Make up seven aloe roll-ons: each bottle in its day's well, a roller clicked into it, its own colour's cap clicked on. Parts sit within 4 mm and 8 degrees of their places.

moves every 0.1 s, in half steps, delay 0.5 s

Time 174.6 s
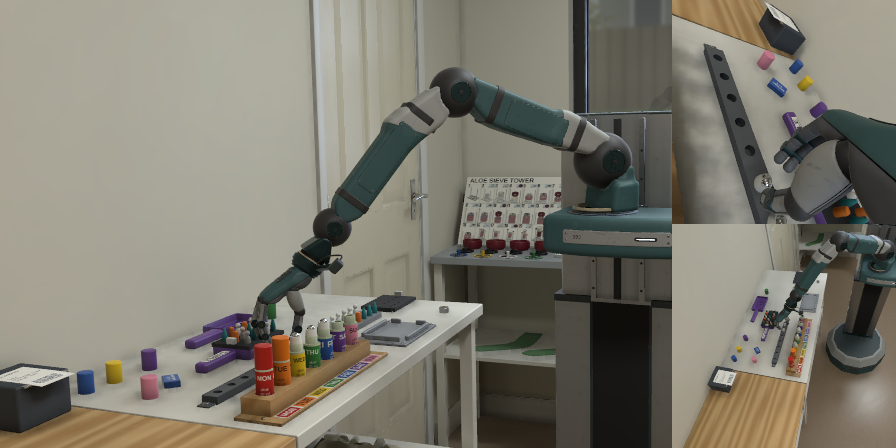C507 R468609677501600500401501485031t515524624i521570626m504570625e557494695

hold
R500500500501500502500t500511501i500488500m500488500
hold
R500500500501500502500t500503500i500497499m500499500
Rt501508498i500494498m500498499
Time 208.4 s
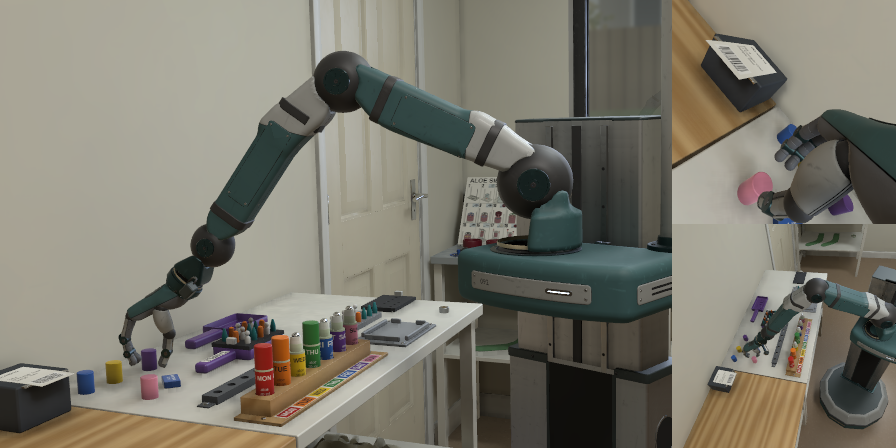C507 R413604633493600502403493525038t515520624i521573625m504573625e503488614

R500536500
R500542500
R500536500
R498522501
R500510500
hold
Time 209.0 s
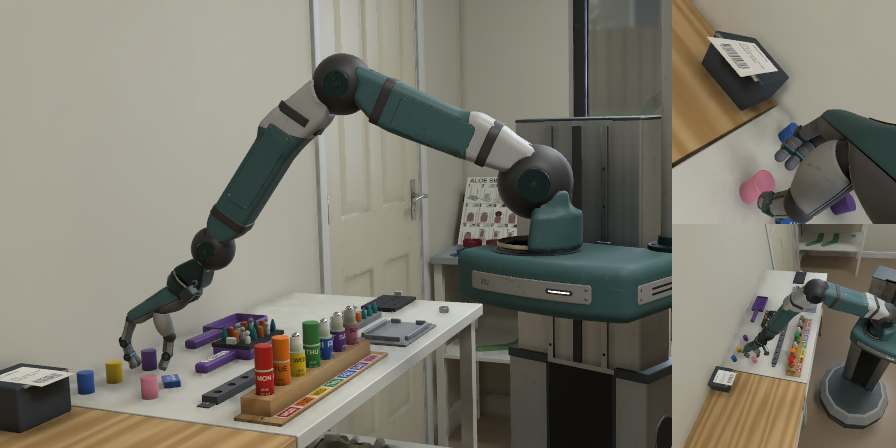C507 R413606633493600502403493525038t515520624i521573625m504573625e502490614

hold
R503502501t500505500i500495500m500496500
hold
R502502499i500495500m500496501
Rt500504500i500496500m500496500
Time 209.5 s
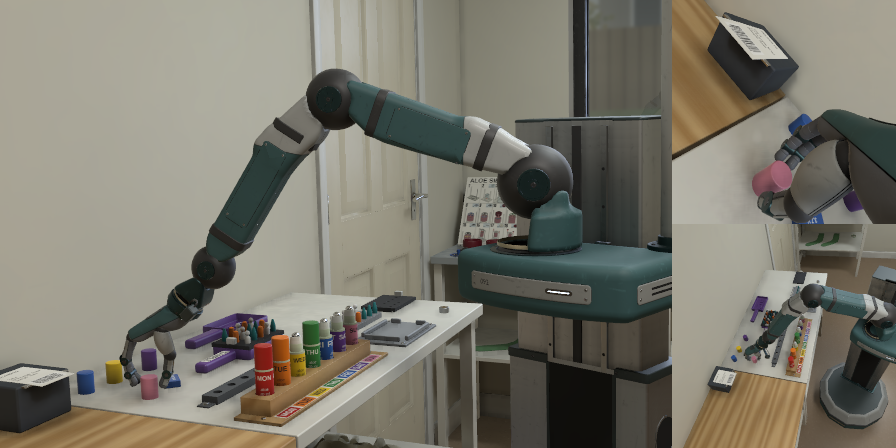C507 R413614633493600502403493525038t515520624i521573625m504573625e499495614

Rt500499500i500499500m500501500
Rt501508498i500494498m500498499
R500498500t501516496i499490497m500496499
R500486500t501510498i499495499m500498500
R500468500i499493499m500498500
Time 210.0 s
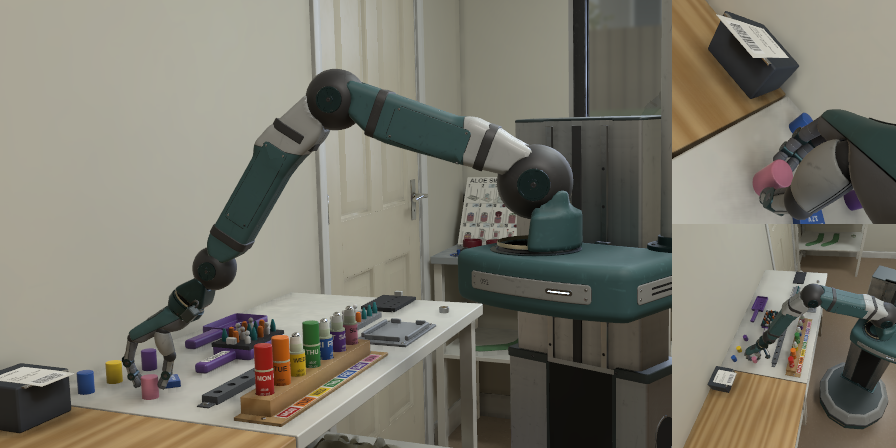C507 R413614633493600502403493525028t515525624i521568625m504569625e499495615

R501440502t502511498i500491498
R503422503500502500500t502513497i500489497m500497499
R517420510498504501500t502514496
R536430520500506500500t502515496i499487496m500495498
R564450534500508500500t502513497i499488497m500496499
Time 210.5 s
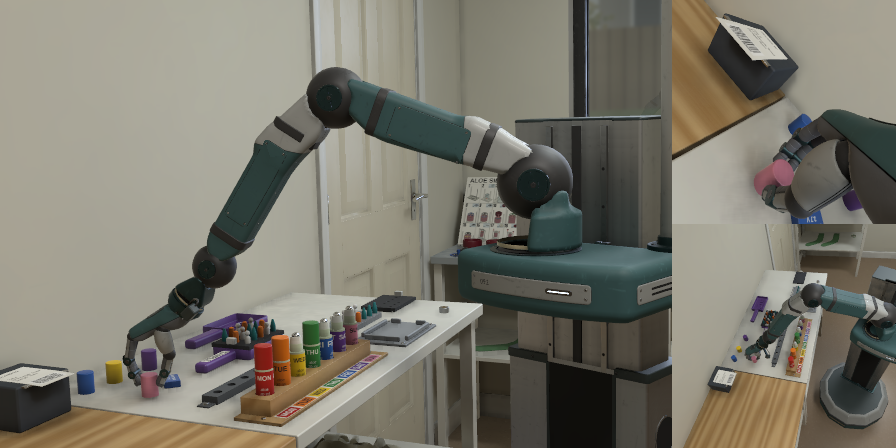C507 R413612633493600502403493525024t515528624i521567625m504567625e500495614

R585468545500512500500t502514497
R597480553500514500500
R598484555499516498500
R598486555499516498500t502510497i499492498m501498499
R598488555499518498500t502507498i499494499m501499500
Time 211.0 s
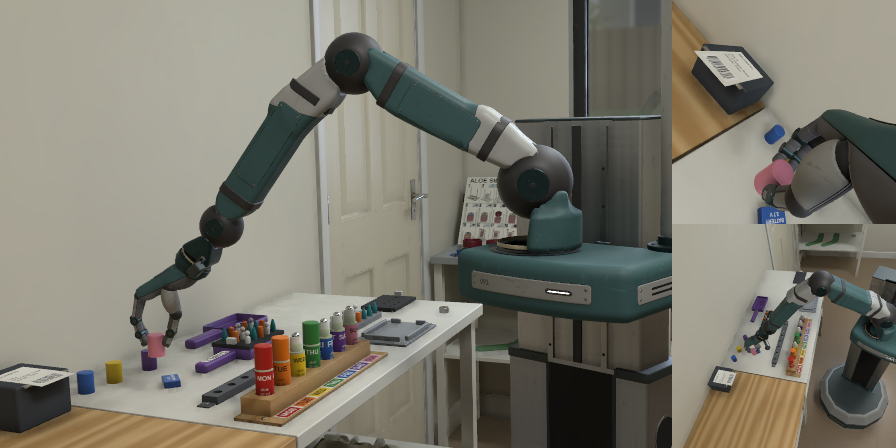C507 R418594636493600502404493528022t515528624i521566625m504566624e507481614

R599488557500518500500t502505499i500495499
R599486557500520500500t501504499i500496499m500501500
R601486556499520498500t500503499
R601486556499522498500i500497499
R600486559499522498500t501505499i500496499m500499500
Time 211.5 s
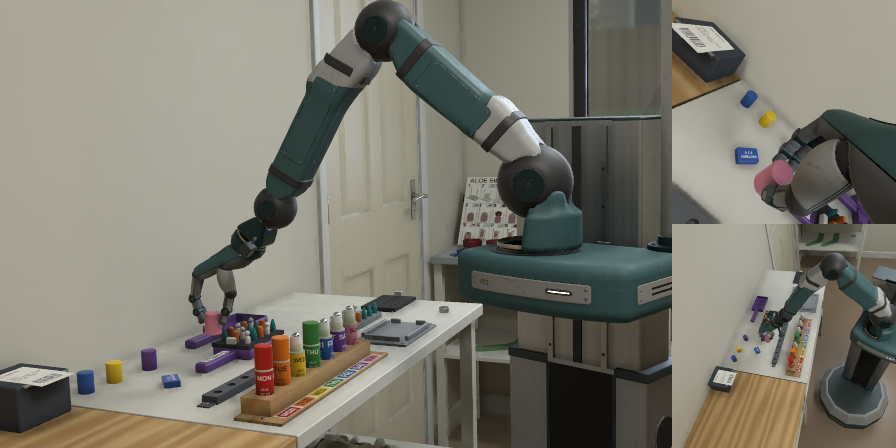C507 R443589649493600503409492541023t515528624i521566626m504565625e520468618

R600486559499522498500t501509498i499493498m500498499
R600486559501524497500t502515496i499489497m500496499
R599486557500524500500t502519495i499487496m500495498
R596488556500526500500m500495499
R591492554499524498500t502516496m500496499
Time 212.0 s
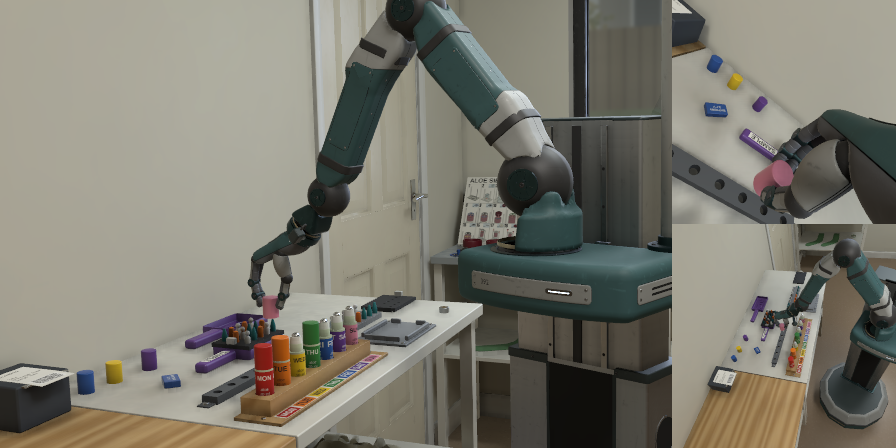C507 R468586662493600503418493557025t515526624i521566626m504567625e533460622

R576502544501520497500t502514496i499489497
R559512534502516499500t502511497i499491497m500498499
R535518522t502508498i500493498
R515520511499504498500t502506499i500495499m500499500
R504514505
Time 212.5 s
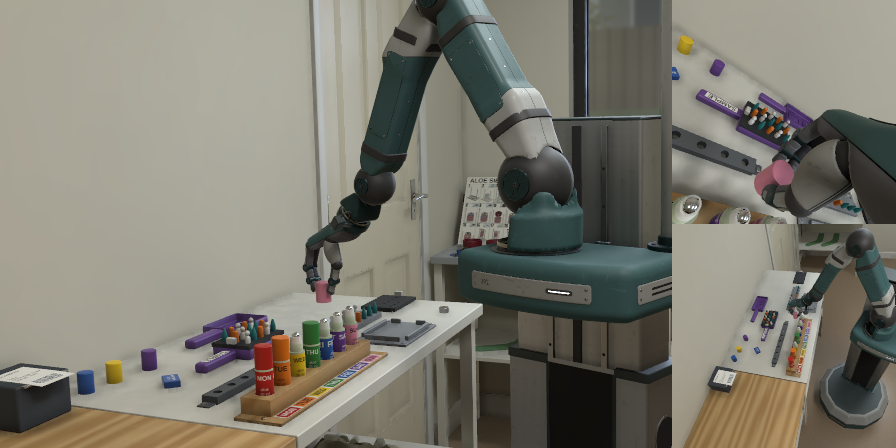C507 R490583674494600504430493572022t515528624i521566625m504565625e546455624

Ri499494499
R503500501t500507499
Rt500505499i500495499m501500500
Rt500504499i500496499
Rt501503499i500497499
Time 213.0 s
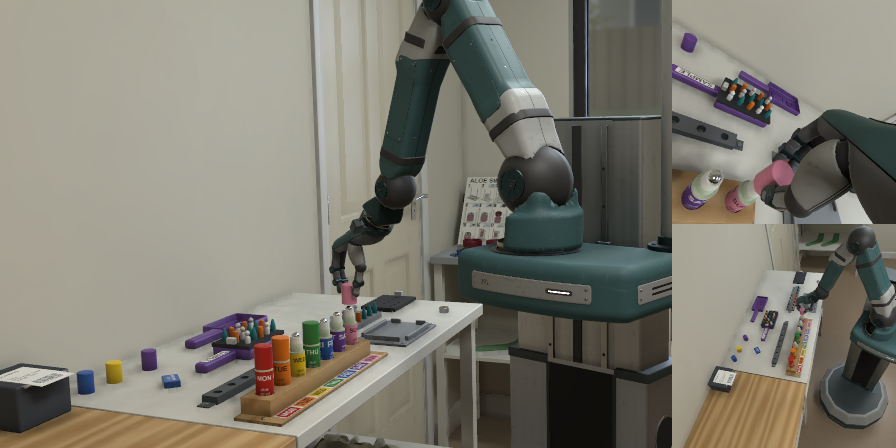C507 R503586681495600505439494579023t515527624i521566626m504566625e549455628

hold
Rt501503499m500501500
Rt501507499i499495499m500499500
Rt501511498i499493498m500498499
R501500502t502516496i499489497m500496498
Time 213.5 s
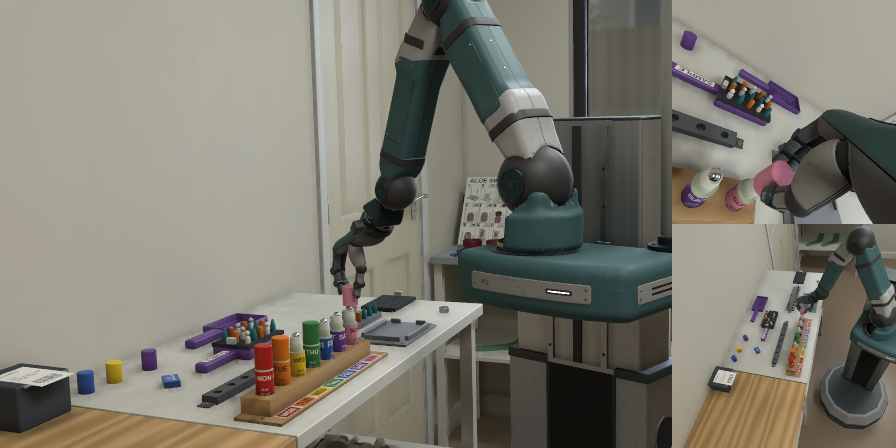C507 R503586681496600505439494579024t515527625i521566626m504566625e549456629

Rt501514496
R498506501t502521493i500485495m500494498
R495514498500498500500t504532487i499477491m500490496
R493526499t504533486i499476490m500489496
R496536500t504533486i499476490
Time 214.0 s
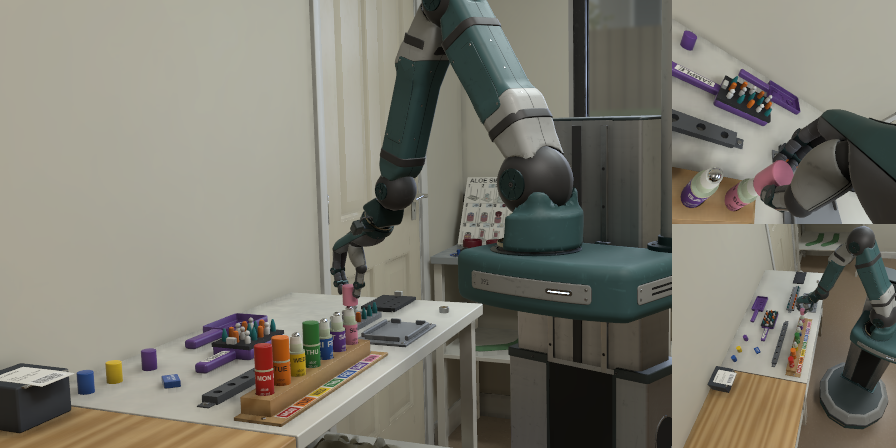C507 R503586681496600505439494579024t515527624i521566626m504566625e549456629

R498536501
R500526500t505533486
R500518500m501489496
R500518500
R500520500
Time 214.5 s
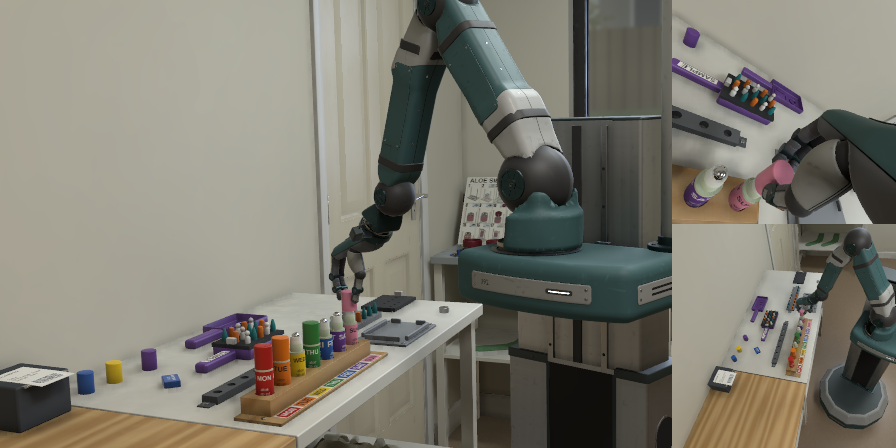C507 R502589681496600505439494579021t515529624i521565625m504565624e547458631

R500526500t508533486i495477491
R499528498499498498500t506533486i495478492
hold
R501518497
R501506497
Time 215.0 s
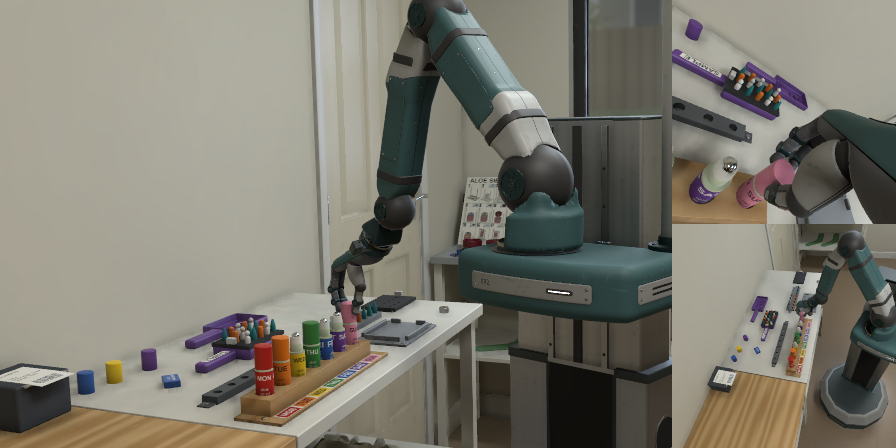C507 R502595682496600505439493579019t513530624i525564625m504565624e543462635

R499498498
R500492500
R502488499
R502488499
R500492500
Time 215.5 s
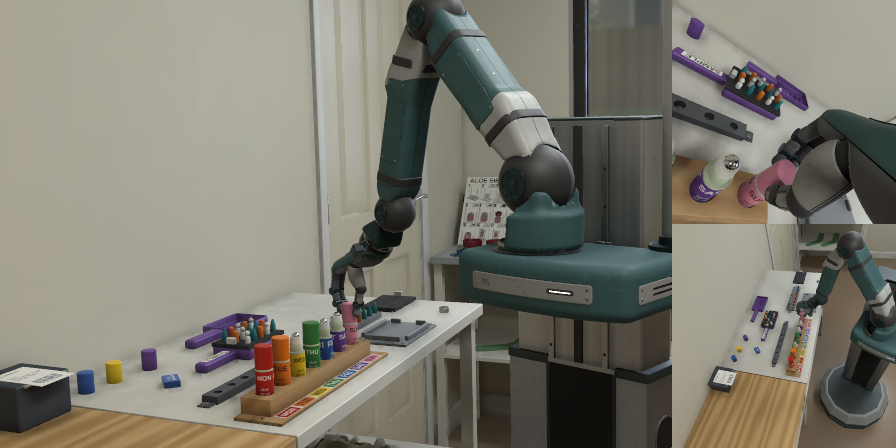C507 R502596682496600506438493578020t512529624i522564625m504565624e542462636

hold
hold
hold
R502504499t503518495i499488496m500494498
R502510499t500501500i500499500m500499500
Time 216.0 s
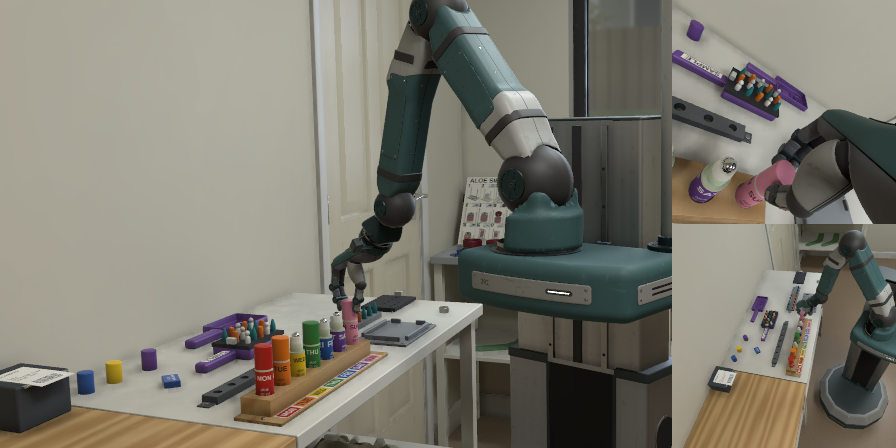C507 R502594681496600505438494578020t512529624i522564625m504565625e544461634

R500510500t500498500i500502500m500502500
R500506500t500497500i500504500m500505500
R500502500t501492500i500508500m500509500
Rt503492500i499508500m501508500
Rt503496500i499505500m501503500
Ri499501500m500499500
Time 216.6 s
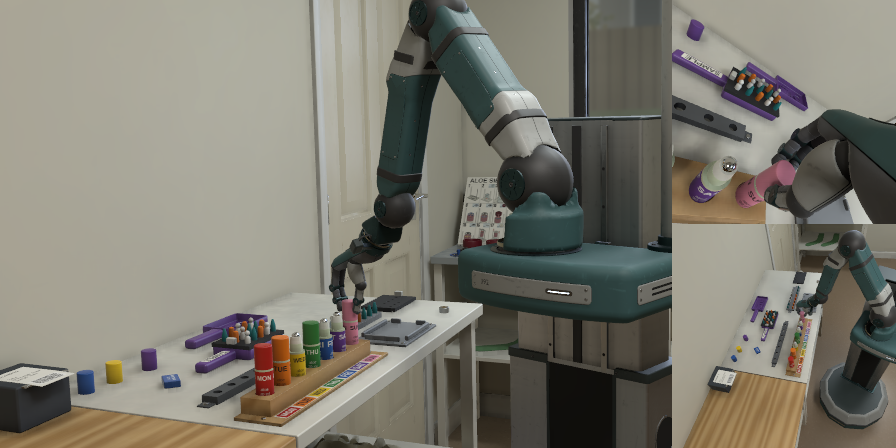C507 R502595681496600505438494578022t512528624i522564626m503565625e544461635

R500498500
R500486500
R497470499
R488454498500498500500
R471450499500494500500
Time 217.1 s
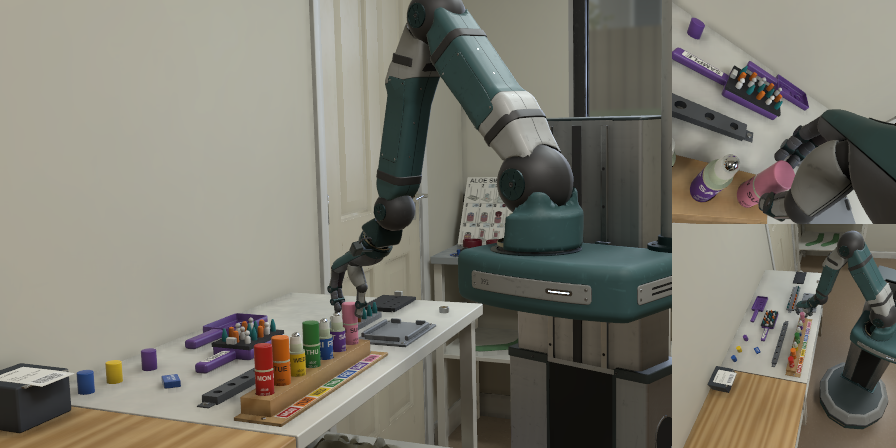C507 R502596682496600505438494578039t514520624i521574626m504574625e543462636

R441464498500490500500
R415488498500484500500
R395504497500482500500
R388512496500482500500
R387514494500484500500
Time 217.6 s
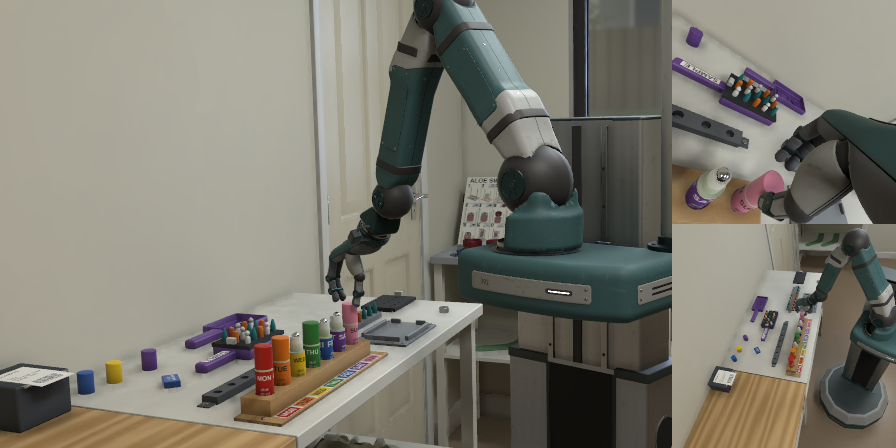C507 R500589681496600505437494578038t515520624i521573626m504573625e546458632

R387516492501484502500
R387516492501484502500
R387516492501486502500
R387516492501486502500
R387516494501488502500
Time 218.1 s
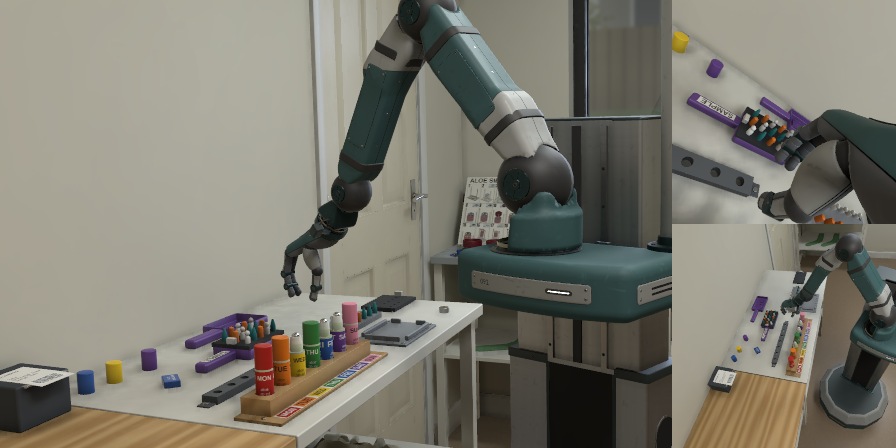C507 R477587681496600504427494568038t515520624i521573626m504573625e539461630

R387516494501488502500
R387516494501490502500
R389514493501490502500
R389514493501490502500
R392516494501490502500
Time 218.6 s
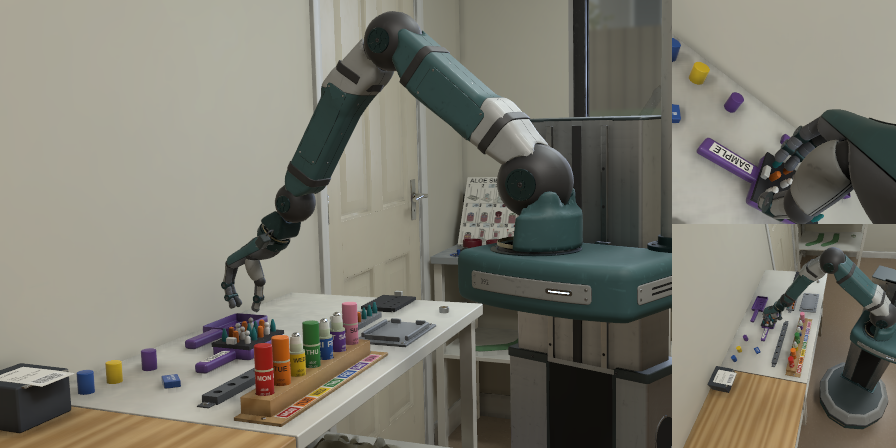C507 R448591680495600504418494558038t515520624i521573626m504573625e524472632

R399520496501492502500
R419528497501494502500
R441536498501496502500
R467534498
R487526499
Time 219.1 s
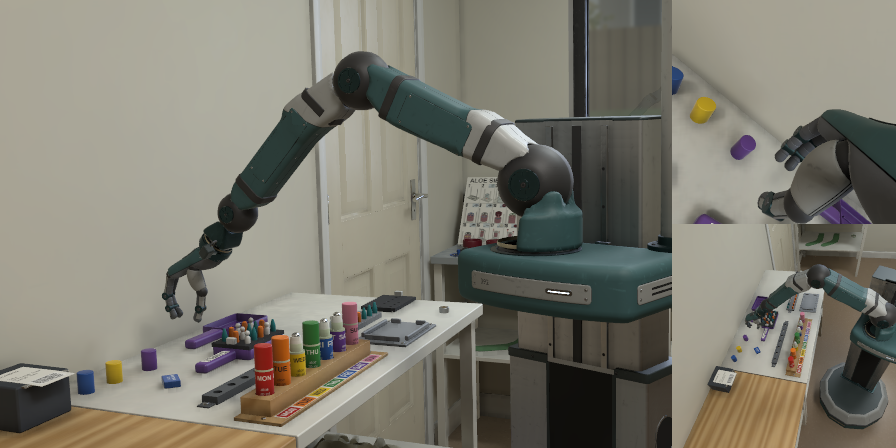C507 R420595679495600503413494549038t515520624i521573626m504573625e511488632

R497514499
hold
hold
R500512500
R501524502
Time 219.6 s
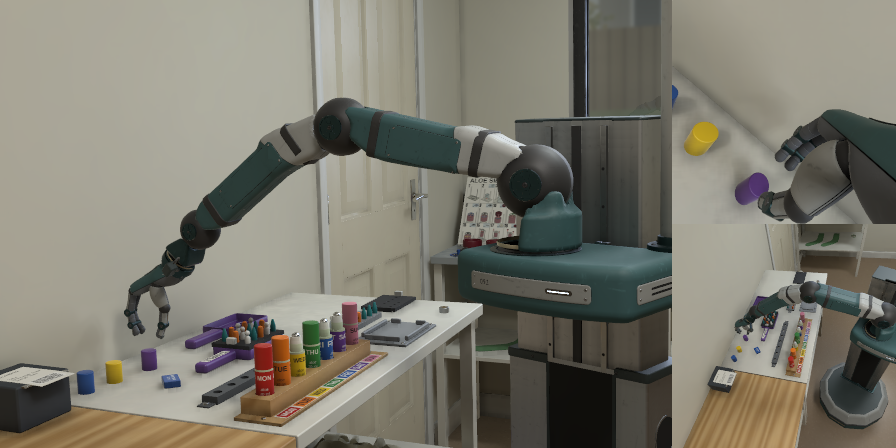C507 R404602679494600503411494546038t515520624i521573626m504573625e502506632

R501538502
R501540502
R500536500
R500522500
R500512500
